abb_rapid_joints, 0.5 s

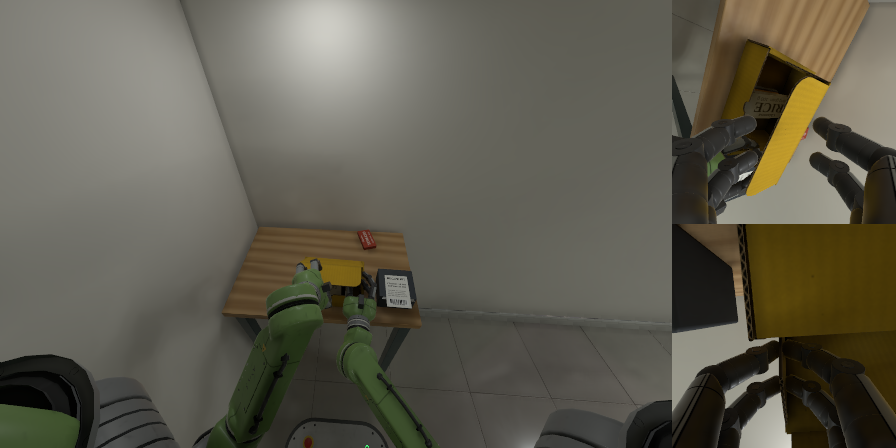R joints -41 -22 10 109 95 56 148, 514 -51 977, 98 -7 -17, 7 100 4, 0, tips 18 -8 146, 18 5 147, -18 7 146, -18 -7 146. L joints -33 -39 59 118 22 -124 -94, 430 76 1079, 66 -1 -75, 70 36 62, 50, tips 19 33 146, 18 -33 147, -18 -33 147, -18 33 146. Torso joints 756. Base. Camera 112 5 1607, 72 4 -70, 6 -100 0
T_ROB_R: MoveAbsJ [-41.3,-21.7,10.5,108.9,95.4,56.1,148.0], vmax, fine, tool0;
T_ROB_R: g_MoveTo 0.0;
T_ROB_R: Set_thumb [18.3,-8.3,146.2];
T_ROB_R: Set_index [18.4,5.2,146.5];
T_ROB_R: Set_middle [-18.4,6.5,146.5];
T_ROB_R: Set_ring [-18.4,-7.3,145.9];
T_ROB_L: MoveAbsJ [-32.9,-39.0,59.0,117.6,22.4,-124.0,-93.8], vmax, fine, tool0;
T_ROB_L: g_MoveTo 49.8;
T_ROB_L: Set_thumb [18.5,33.0,146.4];
T_ROB_L: Set_index [18.4,-32.9,146.7];
T_ROB_L: Set_middle [-18.4,-32.7,146.7];
T_ROB_L: Set_ring [-18.4,33.0,146.5];
Set_torso [756.4];
Set_base [0.0,0.0,0.0];

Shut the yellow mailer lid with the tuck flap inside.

T_ROB_R: MoveAbsJ [-41.2,-21.7,10.4,108.8,95.3,56.0,148.2], vmax, fine, tool0;
T_ROB_R: Set_thumb [18.4,3.6,140.3];
T_ROB_R: Set_index [18.4,-9.8,139.5];
T_ROB_R: Set_middle [-18.4,-8.7,139.3];
T_ROB_R: Set_ring [-18.4,8.6,137.9];
T_ROB_L: MoveAbsJ [-26.1,-21.8,73.5,84.4,45.9,-143.9,-105.0], vmax, fine, tool0;
T_ROB_L: g_MoveTo 50.5;
T_ROB_L: Set_thumb [18.5,33.5,146.5];
T_ROB_L: Set_index [18.4,-33.1,146.7];
T_ROB_L: Set_middle [-18.4,-32.5,146.2];
T_ROB_L: Set_ring [-18.4,32.5,146.4];
